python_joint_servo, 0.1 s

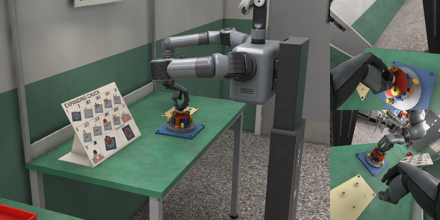R joints 81 58 -83 66 137 -81 -93, 610 -240 172, 0 0 -100, -35 94 0, 28, tips 17 25 123, 26 69 125, 6 70 124, -13 41 66. L joints 76 47 -78 107 115 -57 -55, 447 -39 133, 0 -1 -100, 49 87 -1, 29, tips 20 -24 124, 26 -71 125, 6 -68 124, -13 -42 57. Torso joints 692. Base. Camera -498 1934 813, 44 -84 -31, -89 -46 0
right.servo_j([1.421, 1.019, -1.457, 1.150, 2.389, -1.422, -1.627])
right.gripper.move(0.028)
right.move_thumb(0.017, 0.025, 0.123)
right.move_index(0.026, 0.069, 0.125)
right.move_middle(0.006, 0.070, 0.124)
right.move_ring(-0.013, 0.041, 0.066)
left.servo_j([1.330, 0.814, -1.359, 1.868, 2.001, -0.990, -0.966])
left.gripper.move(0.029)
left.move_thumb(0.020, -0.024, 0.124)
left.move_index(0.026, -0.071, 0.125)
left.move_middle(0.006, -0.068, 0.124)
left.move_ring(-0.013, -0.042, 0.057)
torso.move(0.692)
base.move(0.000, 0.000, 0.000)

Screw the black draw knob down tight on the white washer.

right.servo_j([1.423, 1.021, -1.457, 1.153, 2.389, -1.422, -1.625])
right.move_thumb(0.018, 0.025, 0.123)
right.move_middle(0.006, 0.070, 0.125)
right.move_ring(-0.013, 0.040, 0.067)
left.servo_j([1.348, 0.768, -1.354, 1.805, 2.059, -1.086, -1.118])
left.gripper.move(0.014)
left.move_thumb(0.018, -0.051, 0.115)
left.move_index(0.024, -0.052, 0.120)
left.move_middle(0.006, -0.056, 0.119)
left.move_ring(-0.013, -0.041, 0.058)
torso.move(0.691)
